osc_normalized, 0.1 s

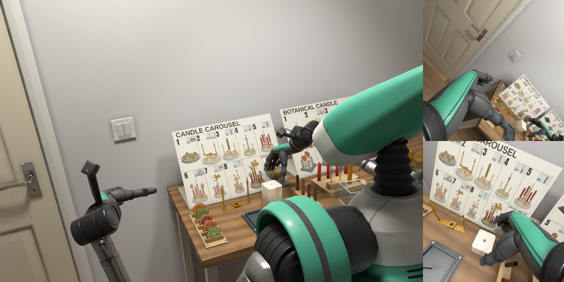R 661 -76 969, -2 33 -94, 100 7 0, 90, tips 15 -6 124, 21 98 125, 4 100 125, -12 100 122, -28 101 104. L 392 444 1162, 59 -78 -22, -75 -62 23, 96, tips 15 12 123, 21 -106 124, 4 -106 125, -13 -107 122, -28 -104 102. Base. Camera -393 475 1561, 89 -27 -35, -32 -94 -9

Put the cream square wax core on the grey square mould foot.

[0.001, 0.000, -0.027, 0.000, 0.000, 0.000, -0.65, 0.000, 0.055, 0.005, 0.000, -0.028, 0.007, 0.000, -0.006, 0.000, 0.000, 0.000, 0.000, 0.000, 0.000, 0.000, 0.076, -0.099, -0.069, 0.049, -0.008, -0.088, -1.00, 0.000, 0.000, 0.000, 0.000, 0.000, 0.000, 0.000, 0.000, 0.000, 0.000, 0.000, 0.000, 0.000, 0.000, 0.000, 0.000, 0.000, 0.000]
